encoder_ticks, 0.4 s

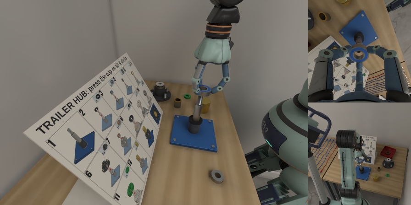R joints -9 3 127 -2 42 -103, 341 53 199, 1 0 -100, -39 92 -1, 43, tips 0 -30 146, 23 14 146, -27 15 146. Torso joints 273. Base. Camera 412 484 418, 17 -81 -56, -98 -21 1
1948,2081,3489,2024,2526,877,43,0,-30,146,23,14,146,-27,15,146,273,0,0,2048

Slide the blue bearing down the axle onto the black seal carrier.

1951,2142,3518,2020,2436,879,28,0,-10,138,-2,2,133,0,1,133,273,0,0,2048
